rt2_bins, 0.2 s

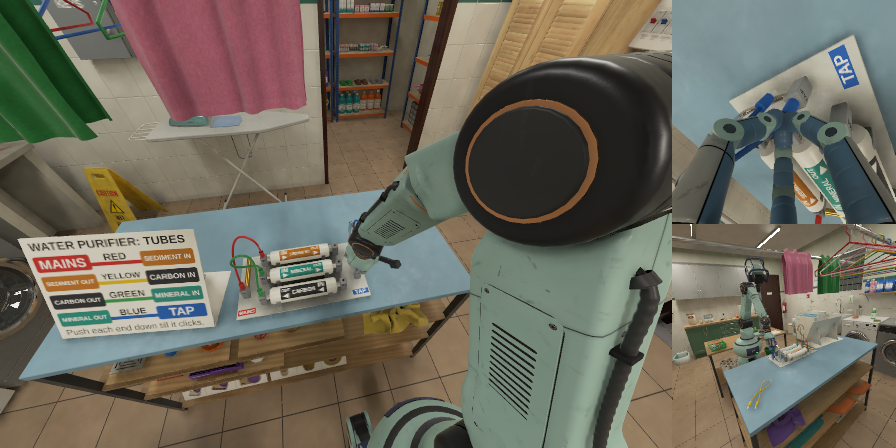R 431 41 98, 35 -8 -93, -41 88 -23, 0, tips 0 -8 147, 2 2 146, -9 4 146. Base. Head -12 46. Camera 48 194 687, 68 -14 -72, -20 -98 0

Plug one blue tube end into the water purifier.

0 128 128 137 128 128 128 255 128 125 130 132 130 132 124 130 131 128 128 128 128 128
